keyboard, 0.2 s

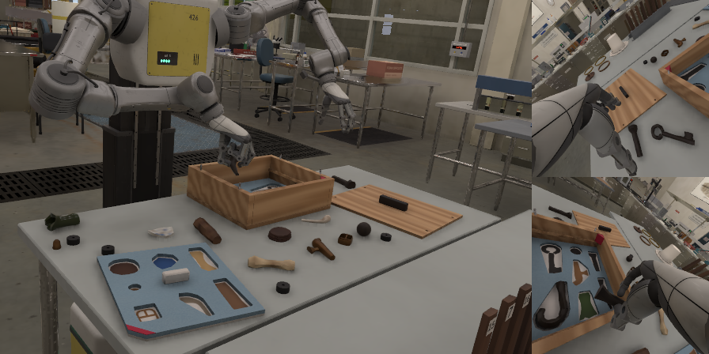R -49 382 1291, 2 100 2, 100 -2 -6, 5, tips 17 36 121, 22 67 122, 7 48 68, -11 47 60. L 268 315 1699, 0 100 0, -66 0 75, 104, tips 9 10 133, 25 -112 135, 6 -113 135, -11 -113 131. Base. Camera 529, 3 30 95, 99 -10 0

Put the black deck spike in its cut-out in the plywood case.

R> d24 w11 e14 x5
